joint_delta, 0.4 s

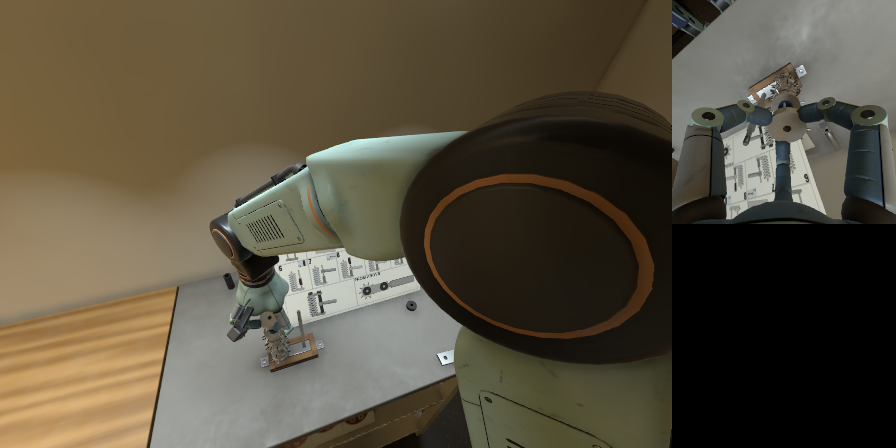R joints -31 12 107 -5 54 4, 372 225 1034, -1 0 -100, 87 50 0, 35, tips 0 -22 132, 24 11 132, -24 12 131. Torso joints 273. Base. Camera 54 184 1534, 74 -24 -63, -30 -95 0

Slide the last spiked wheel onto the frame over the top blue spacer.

R502510511499478500485t500504498i489496495m511495495 B500500500
